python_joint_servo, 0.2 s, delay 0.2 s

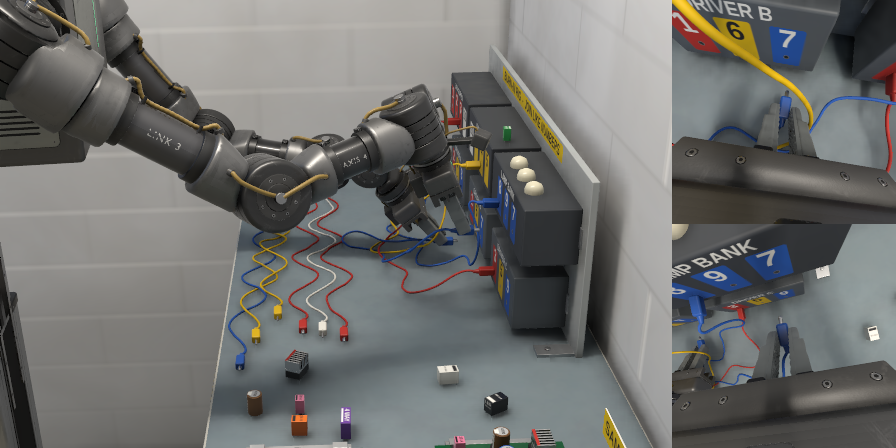R joints 49 -5 -20 63 -63 -83 89, 687 -58 193, 41 4 -91, -9 -99 -9, 13. L joints 29 4 -23 64 4 -54 10, 710 195 54, 64 4 -77, -10 -99 -13, 13. Torso joints 931. Base. Camera 332 -1410 813, 10 91 -41, 99 -12 -2
right.servo_j([0.857, -0.081, -0.346, 1.094, -1.092, -1.445, 1.557])
right.gripper.move(0.013)
left.servo_j([0.509, 0.066, -0.396, 1.125, 0.076, -0.943, 0.180])
left.gripper.move(0.013)
torso.move(0.931)
base.move(0.000, 0.000, 0.000)

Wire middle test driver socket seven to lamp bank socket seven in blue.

right.servo_j([0.881, -0.074, -0.364, 1.053, -1.064, -1.415, 1.540])
right.gripper.move(0.000)
left.servo_j([0.525, 0.063, -0.393, 1.095, 0.072, -0.926, 0.179])
left.gripper.move(0.000)
